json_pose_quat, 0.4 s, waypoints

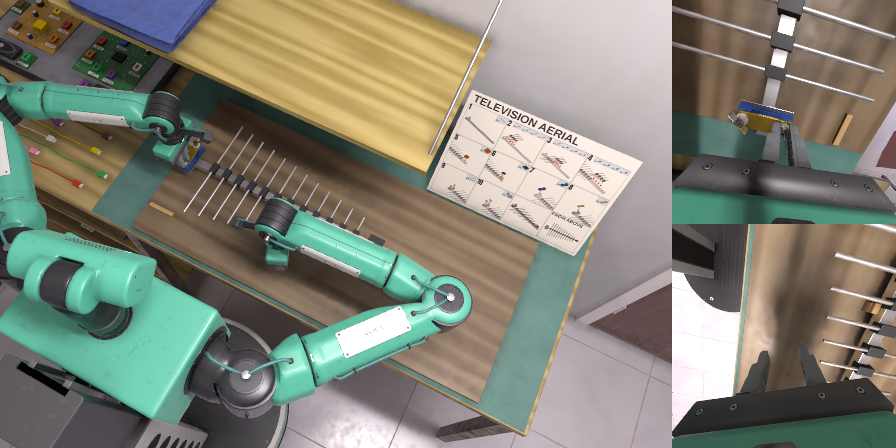R 374 -139 97, -1 0 -100, 92 40 -1, 40. L 487 211 92, 1 0 -100, -100 -8 -1, 11. Base. Camera 8 -413 1343, 37 15 -92, 45 -89 4
{"right": {"position": [0.374, -0.139, 0.097], "rotation": [0.003, -0.550, -0.835, 0.004], "gripper": 0.040}, "left": {"position": [0.487, 0.211, 0.092], "rotation": [0.003, -0.736, 0.677, -0.002], "gripper": 0.011}, "base": [0.000, 0.000, 0.000]}

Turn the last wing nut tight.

{"right": {"position": [0.374, -0.138, 0.097]}, "left": {"position": [0.487, 0.212, 0.092], "rotation": [0.003, -0.677, 0.736, -0.004], "gripper": 0.000}}
